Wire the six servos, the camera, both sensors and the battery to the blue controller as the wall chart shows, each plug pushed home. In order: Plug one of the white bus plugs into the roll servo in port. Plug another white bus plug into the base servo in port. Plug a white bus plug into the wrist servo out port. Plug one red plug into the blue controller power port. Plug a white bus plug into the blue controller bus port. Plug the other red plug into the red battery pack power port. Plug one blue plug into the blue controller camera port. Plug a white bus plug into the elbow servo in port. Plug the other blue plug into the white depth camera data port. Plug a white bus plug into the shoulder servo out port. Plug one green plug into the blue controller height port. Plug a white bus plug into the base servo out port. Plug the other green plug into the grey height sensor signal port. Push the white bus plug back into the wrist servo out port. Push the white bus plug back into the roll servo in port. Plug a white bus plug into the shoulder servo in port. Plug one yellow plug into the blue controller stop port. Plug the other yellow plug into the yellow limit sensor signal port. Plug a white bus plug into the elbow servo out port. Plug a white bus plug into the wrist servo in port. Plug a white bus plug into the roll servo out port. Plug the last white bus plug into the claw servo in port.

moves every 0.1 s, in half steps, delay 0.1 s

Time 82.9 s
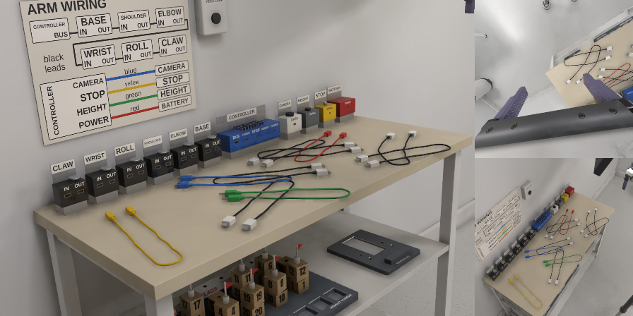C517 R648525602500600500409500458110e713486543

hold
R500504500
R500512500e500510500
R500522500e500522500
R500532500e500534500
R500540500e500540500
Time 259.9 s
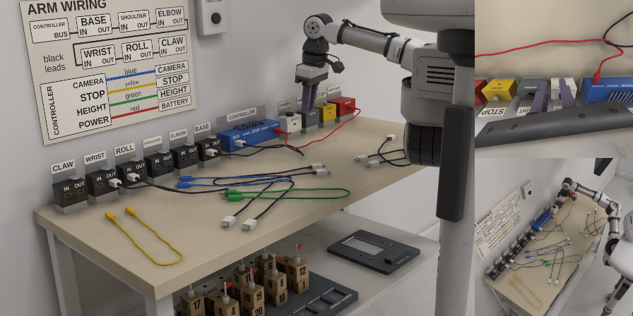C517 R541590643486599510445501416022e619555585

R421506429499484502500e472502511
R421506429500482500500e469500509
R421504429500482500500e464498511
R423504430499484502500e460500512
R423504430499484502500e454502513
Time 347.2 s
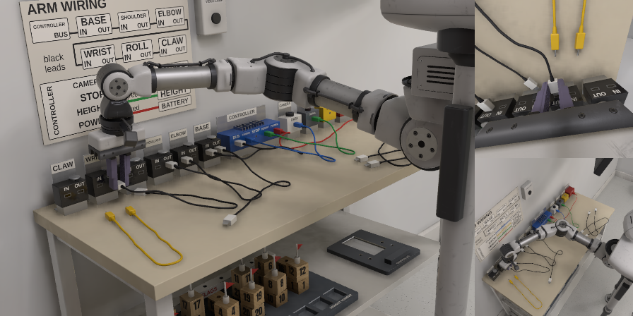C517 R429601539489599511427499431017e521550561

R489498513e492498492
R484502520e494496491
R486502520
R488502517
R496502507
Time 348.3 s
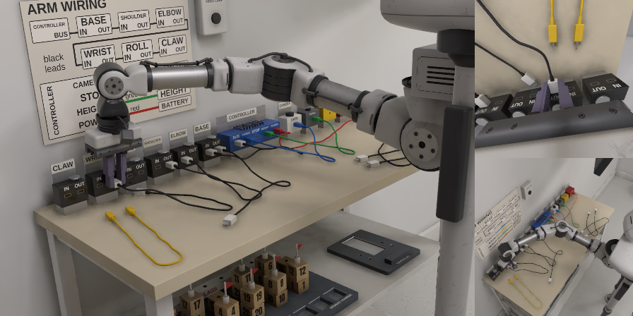C517 R426601541489599510427499431017e520550559

R496502509
R493502512
R491502513
R494502510
R497502505503500503500
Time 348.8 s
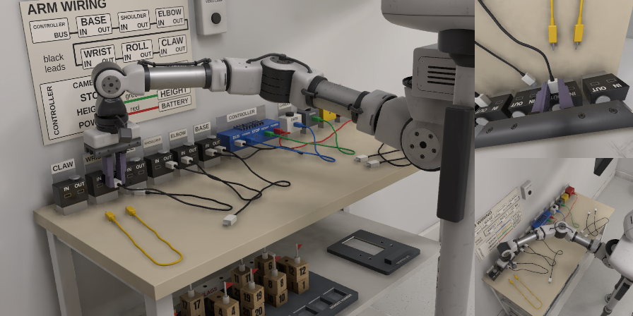C517 R426601541491599509427500432017e519551558

R499502504
hold
hold
R499502504500502500510
R499502504500500500509
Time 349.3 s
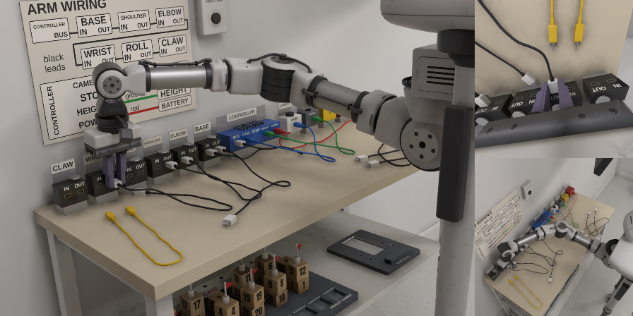C517 R426601541490599510427500431017e519551559

R499502504502500501500
R499502502
R500486498
R503462495
R513448495500496500500
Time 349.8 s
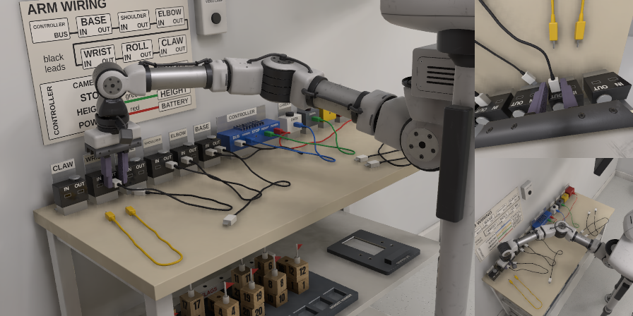C517 R426600542490599510427500432026e520550559

R524452498500488500500e521470511
R533476509502474501500
R539506524503458503500
R537530532503448503500
R535540533503448503500
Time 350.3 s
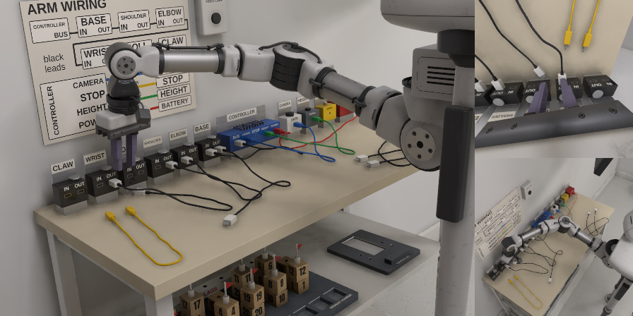C517 R433592543486599510442500419026e527546565

R526538524501460504500e540520540
R516532515500478502500
R508522506
R503512503
R500502502500500500500
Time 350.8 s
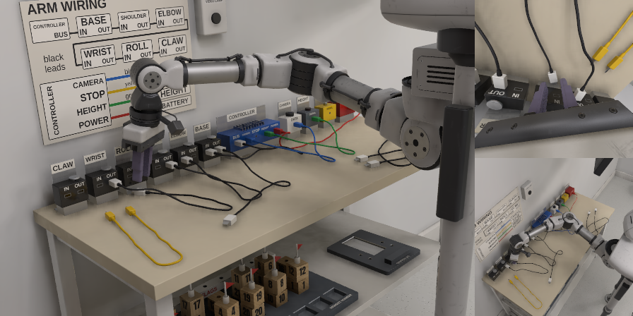C517 R439601549481598506469500405026e536551574

R500500500
hold
hold
R500522500500512500500
R498542500500524500500
R498544500500518500500
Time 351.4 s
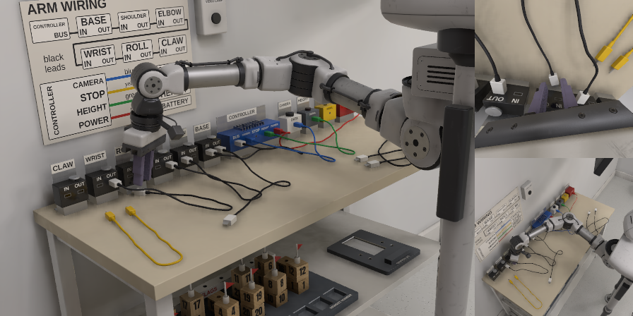C517 R439605549482598507463500407026e536552574

R499534502500508500500
R500520502e500502500
Re502496500
hold
hold
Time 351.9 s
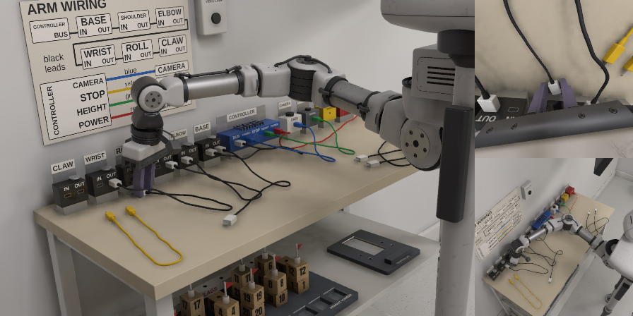C517 R439610550482598508457500410026e535554574

R500502500500500500474
hold
hold
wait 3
R502500500
R507486494500502500500
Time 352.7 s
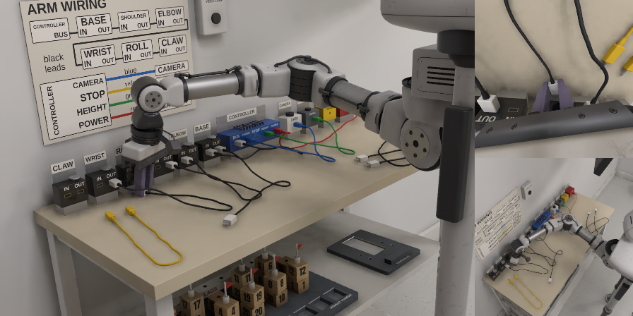C517 R439610549482598508457500410017e535554574

R513468485500508500500
R514462482500530500500
R512466483502550500500e495468487
R508472475502546500500e489466482
R502478473500534500500
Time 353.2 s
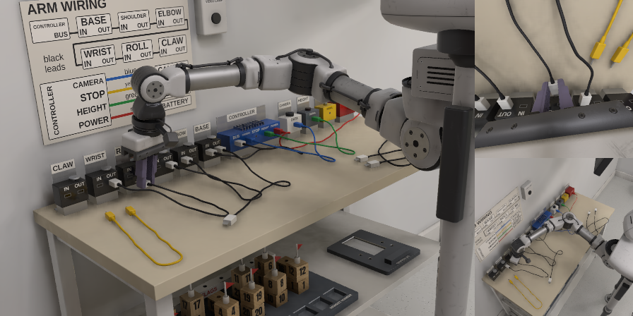C517 R442603546484598512439500421017e535550573

R491490488500518500500
R484502504
R487504507
hold
hold
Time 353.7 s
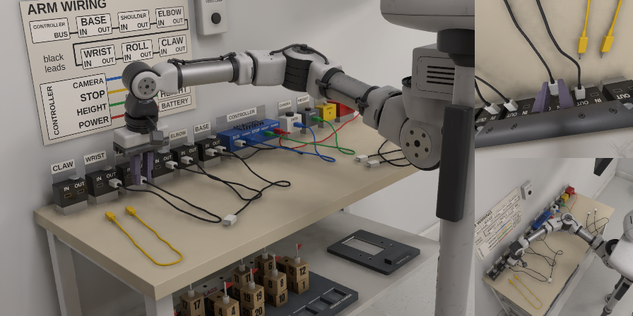C517 R440601544486598515427500432017e532547570

hold
hold
R495500505498502500500
R488500511494504501500
R488500511
R492498508
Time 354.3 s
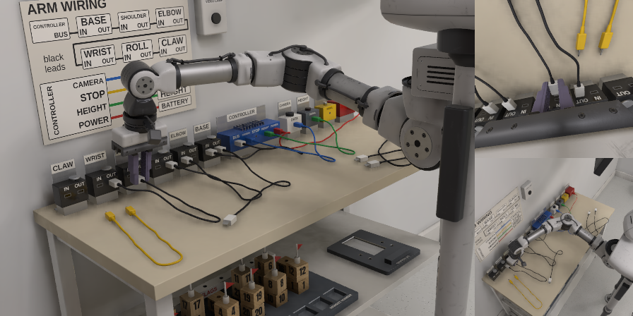C517 R439601545486598513426499433017e531548570

R494498508
R492500510
R487502515
R484500518
R486500518
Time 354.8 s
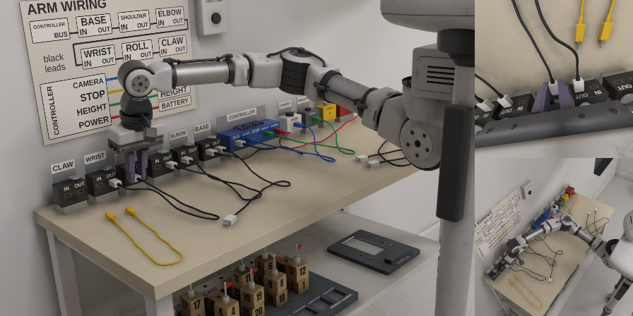C517 R436601547487598512426498433017e530549569

R487500513
R497500503502500501500
R502500500
hold
R502500500
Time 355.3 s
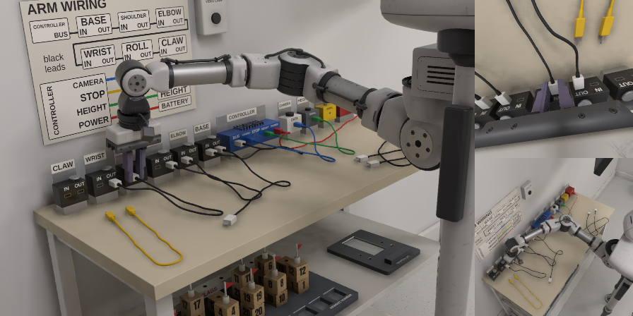C517 R435601548486598513426499433017e529550569

hold
hold
R501500498500500500510
R501500498500500500509
hold
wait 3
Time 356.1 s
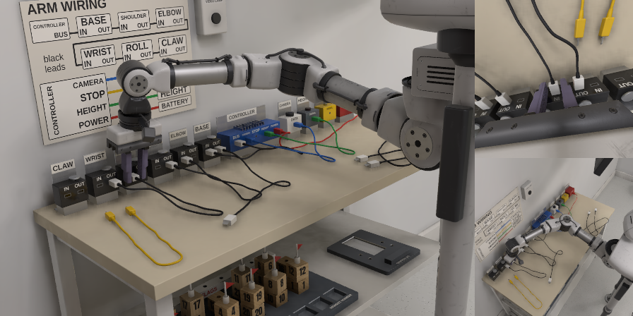C517 R436601548486598513426498432026e530550569

R502486500e499486496
R505462495e502474493
R515446484500494500500
R530444472500484500500
R546460460500468500500
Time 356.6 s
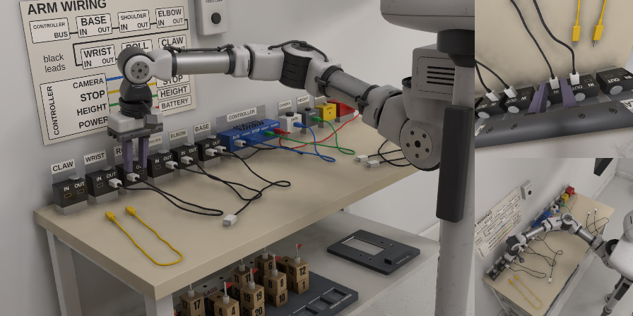C517 R438592546486598512429498430026e531545568

R562482450500448498500e544490528
R567500447500434498500e547498532
R564506450500428500500
R561510452500426500500
R557512455500428498500
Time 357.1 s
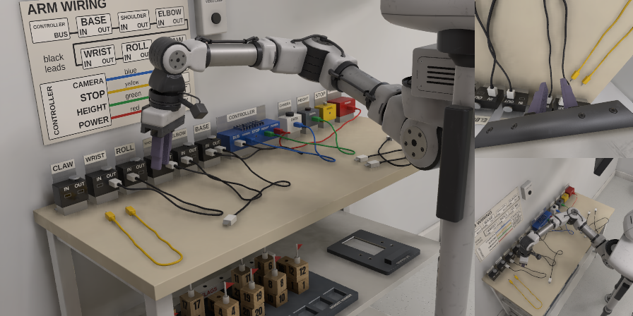C517 R455589533481598504476499403026e542544576

R555510456500428498500e526522521
R553510456500428500500e523520517
R553510456500428500500e518526516
R553508456500428500500e514532515
R557510455500428498500e509532512
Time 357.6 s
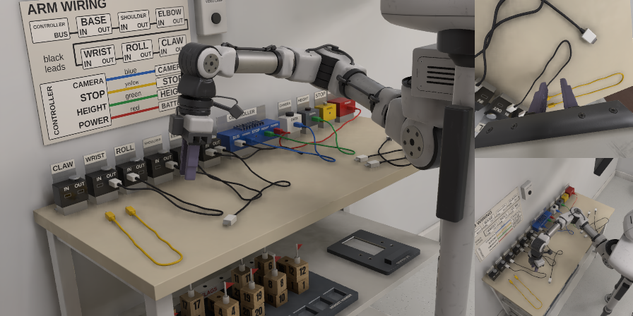C517 R470592521482598492543500410026e549550582

R562510452500428498500e506528509
R562516450500432500500
R562526450500438500500
R550532461500454498500
R529534476500474498500
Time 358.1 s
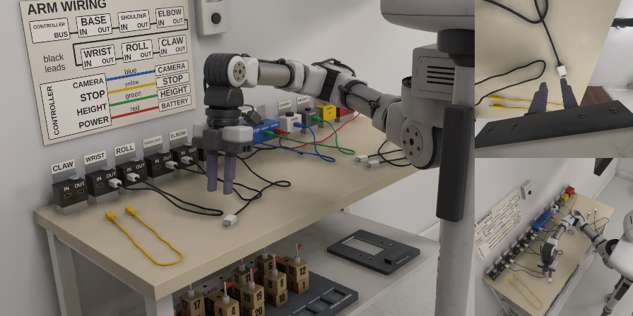C517 R487597508490598483588501452026e550559584

R512528491498488500500
R503514497
hold
hold
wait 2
R500522500496500501503e512512507
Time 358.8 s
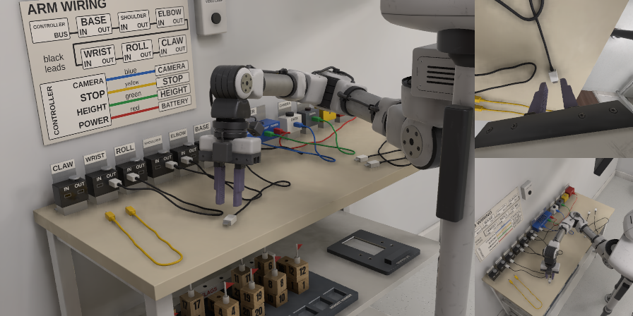C517 R489601506492598481592500460026e551564585

R502542500492500502500
R502544500
R500534500497500503500
R500518500
R500506500500502500500
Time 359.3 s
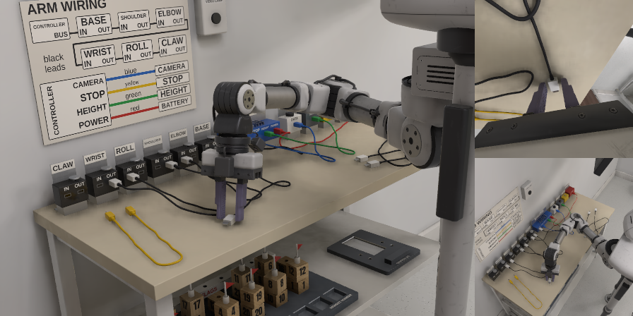C517 R489610506490597477592500460029e553570586

hold
hold
R500504500500500500471
hold
hold
hold
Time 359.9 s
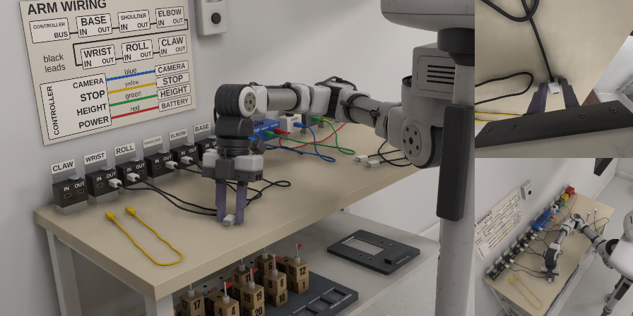C517 R489610506490597478591500459024e554571586

hold
hold
R500498500
R500476500500504500500
R499448502500512500500
R495426512500530500500e506446499
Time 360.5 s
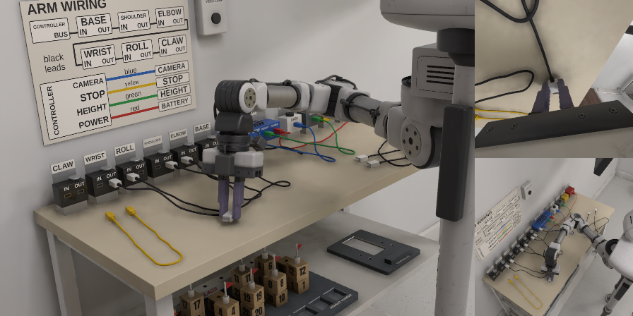C517 R489606506489597478590500457017e553570586

R485420524500552500500e514432499
R471440542500564500500
R462468556500570500500
R458488564500572500500
R457496562500570500500e514470499
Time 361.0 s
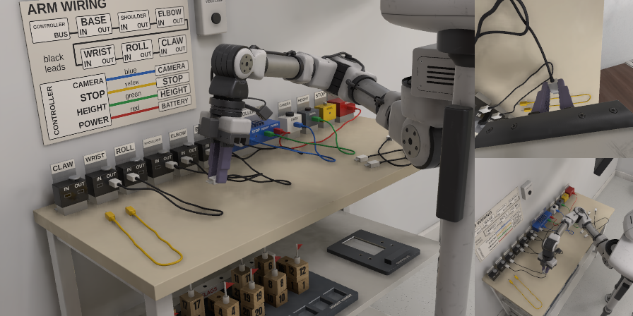C517 R482591516480597486555500417017e557556586

R459500559500570502500e509468496
R461502559500572502500e502470493
R461502561500572502500e496472491
R459500561502570500500e489472488
R457500562502570500500e482474486
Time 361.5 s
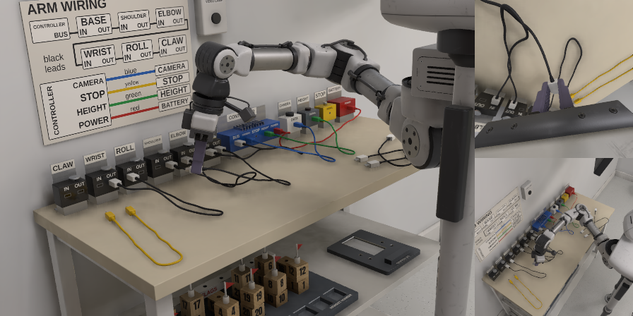C517 R471592533475597502490500400017e558548585

R456500564500570502500e478478485
R453504571500570502500e474484486
R452512573502564501500e468494485
R459532559502548501500e471510491
R469548542500528502500e478516495
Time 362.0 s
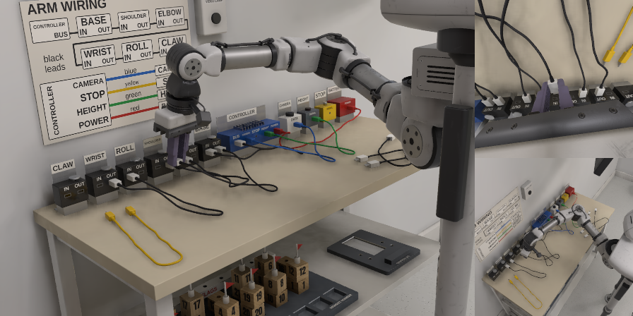C517 R458594551481597517433500425017e552544581

R476540528500512500500e485516497
R481520523500504500500
R488506511
hold
hold
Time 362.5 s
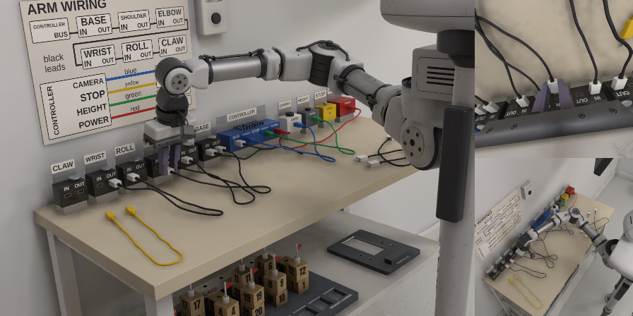C517 R453601557483597518427500432017e547547580

R500500500
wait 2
R496500507498500499500
R489500513496502499500
R488500511
R492498508500500500500
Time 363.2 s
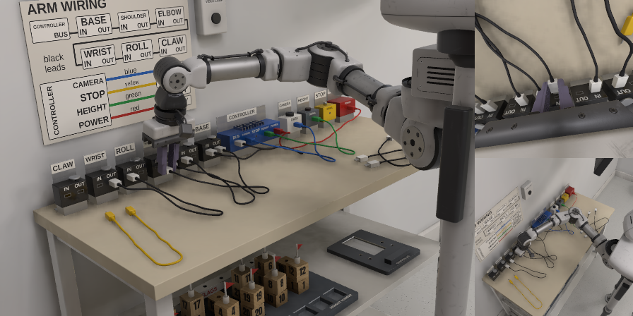C517 R452601559484597517427499432017e547548580

R494498508
R492500510
R487502513
R483500516
R486502518
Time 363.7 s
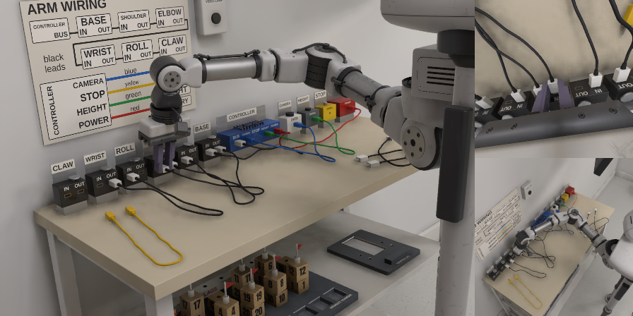C517 R450601561484597516427499432017e545549579

R487502515
R497502505
R500502500
R502502500
hold
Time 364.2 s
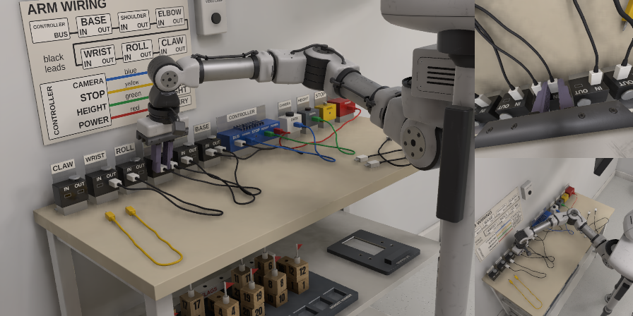C517 R449601562484597517427499432017e545549579

hold
R502500500500500498510
R502500500500500498504
R503488497e501486498
R508464492e505474495
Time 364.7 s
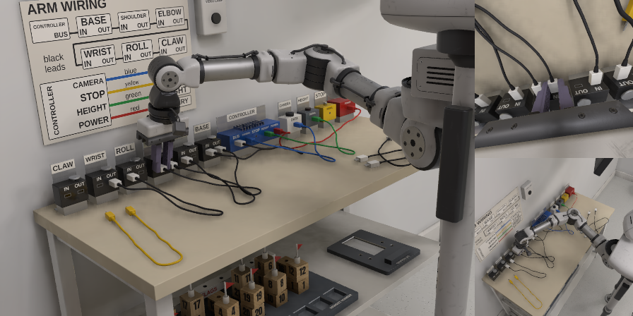C517 R449601562484597517427499432017e545549579

R507438478500502500500e500468490
R499436463500504500500e488468482
R485460440500506498500e469474473
R472482418500512498500e449484461
R465498406498516499500e437492453
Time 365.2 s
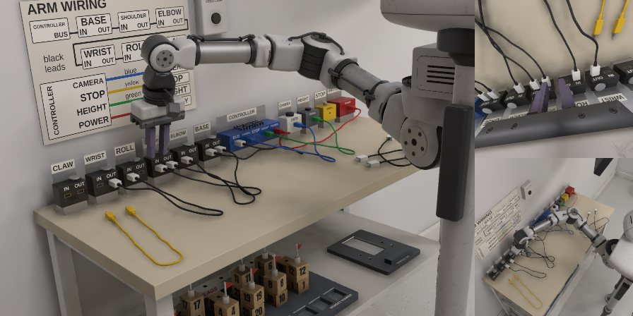C517 R448588551485597517424500435021e542542575

R462506404498516499500e434496448
R465514408498516499500
R467524413498514499500
R474530434498510499500
R485534463
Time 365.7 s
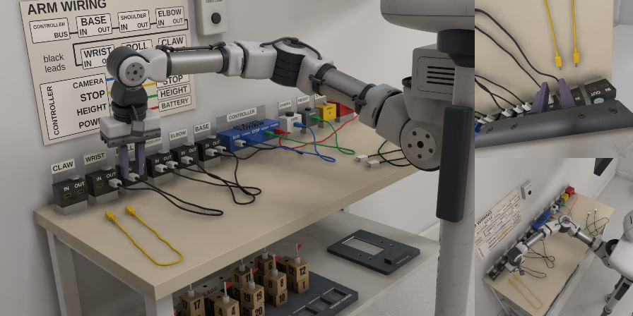C517 R438592526489598517416500446021e525542562

R494528485
R499514496
hold
R500500500
hold
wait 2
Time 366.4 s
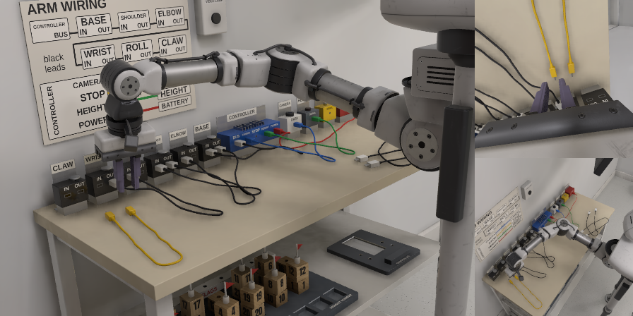C517 R437597523490598516415500447021e521545559

R500520500e500500500
R500540500
R500550500
R500550498
R498542499
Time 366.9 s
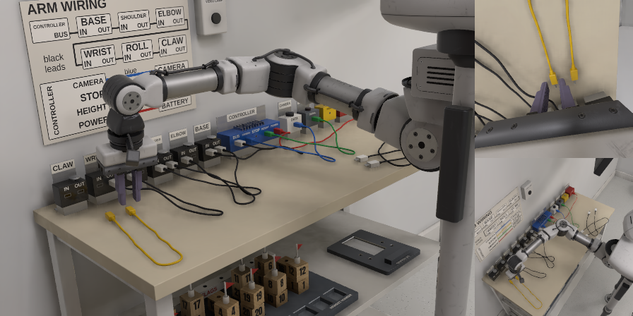C517 R437605523490598516415500447021e521548560

R500528498
R500514500
hold
hold
R500502502500500500479
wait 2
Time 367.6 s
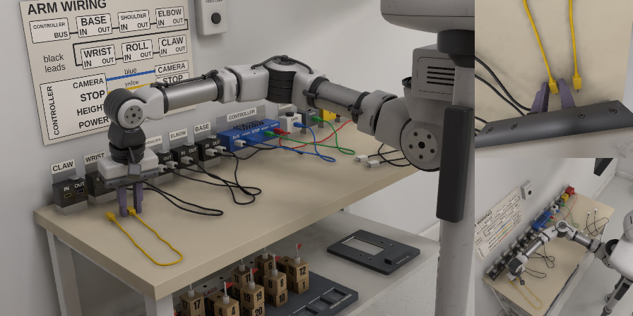C517 R437610523490598516415500447021e521552560

hold
hold
hold
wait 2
R498488500
R498462499e500474492
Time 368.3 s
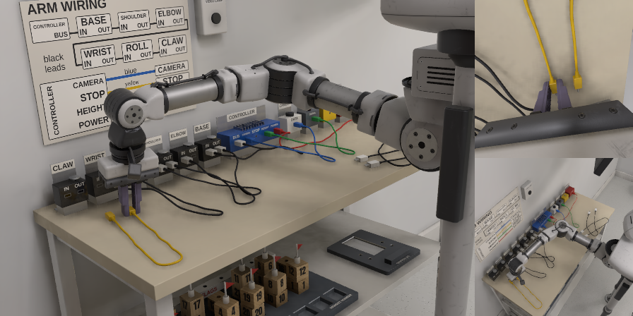C517 R437610523490598516415500447013e521552561

R501430498
R506408499
R515402501500498500500
R526402504500496500500e522448499
R539406509502496500500e534446506
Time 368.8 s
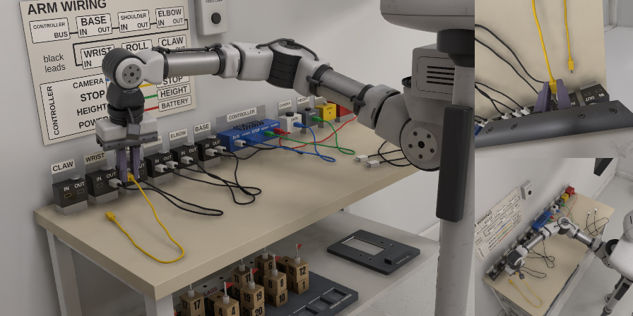C517 R439589523489598516416499446013e523543559

R552412512500496500500e543454516
R564430526500496498500e554464528
R572450544500496498500
R576472558500496498500
R574490568500496498500e579498553
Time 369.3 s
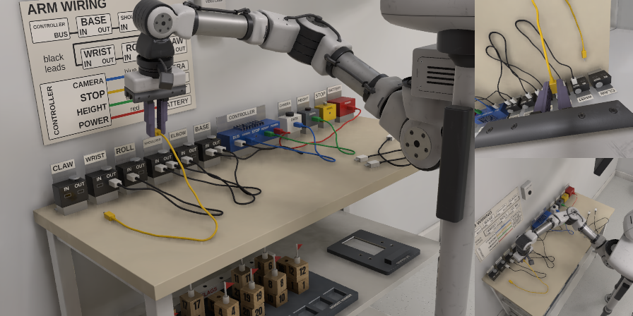C517 R456569531488598516418499443013e536531566

R573502573500496498500e584504552
R574506575500496498500e586512549
R574506575500496498500e586516543
R572504575500496500500e587516537
R574504575500494500500e588520532
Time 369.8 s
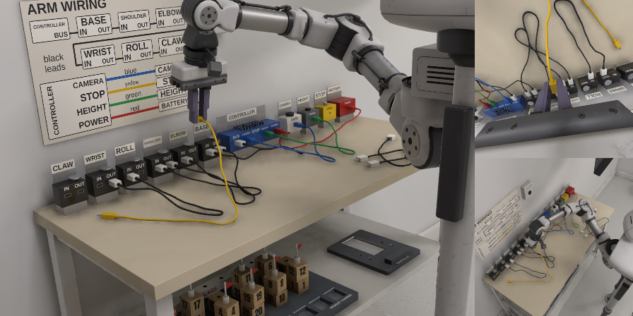C517 R475570551488598516420500440013e559533579

R574504575e587520526
R572506575500496498500e583522521
R572508575500496498500e582526517
R568512576500496500500e579532514
R562520578502496500500e575536511
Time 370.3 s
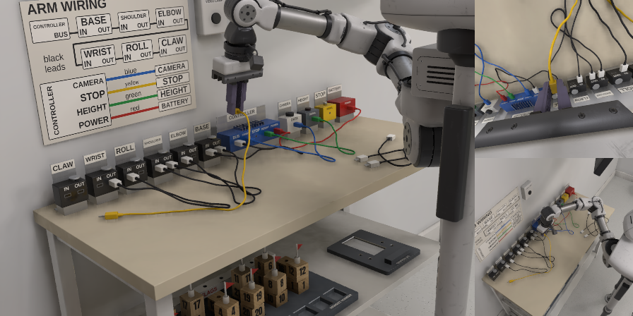C517 R495571572487598515423499436013e584539587

R557532581501496498500e567536506
R549540583500496498500e561536504
R544546582500496500500e554542503
R543548582500496500500e548538501
R540552579
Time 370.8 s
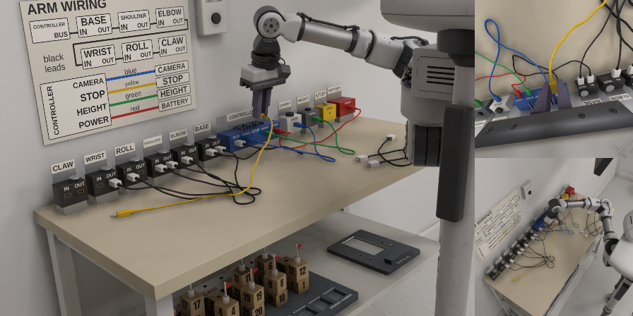C517 R509581594487598514426500433013e602550589

R536562572500498500500
R524568556
R503568536502498500500
R489554523
R484530518e486506503
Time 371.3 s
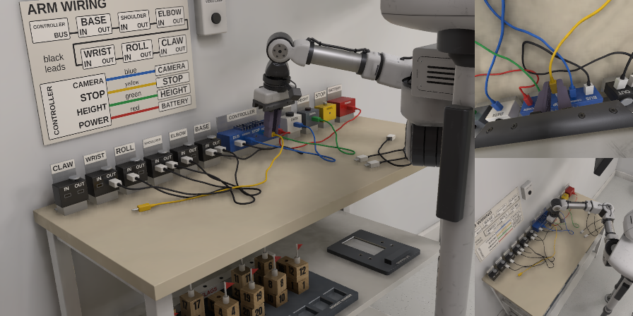C517 R514598610487598514427500431013e609562589

R487510513
hold
hold
hold
hold
hold
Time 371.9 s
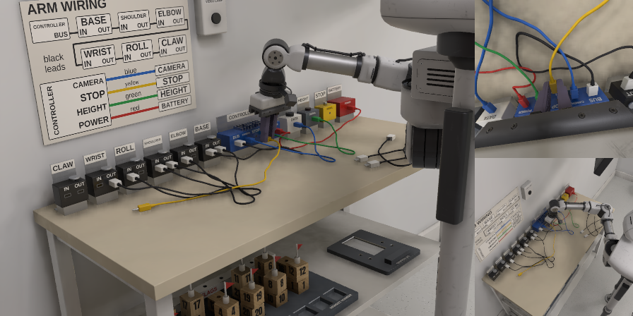C517 R512601612487598514427500431013e607563590

R496498507499500502500
R491498513
R488500511
R490500509
R490500511
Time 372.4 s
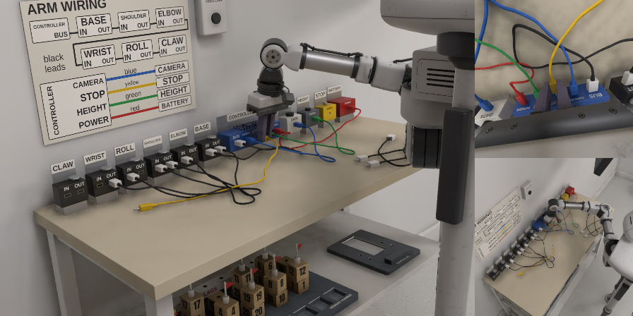C517 R510601614486598514427499431013e606563590

R489500513
R487500515
R486500518
R487500515
R491500513
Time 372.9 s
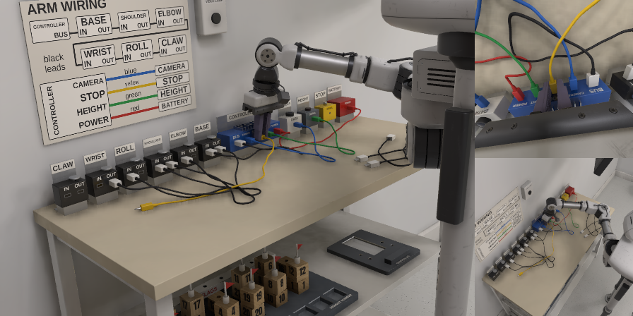C517 R508601617487598512427499431013e602563591

R497500505
R500500500
R502500500
hold
hold
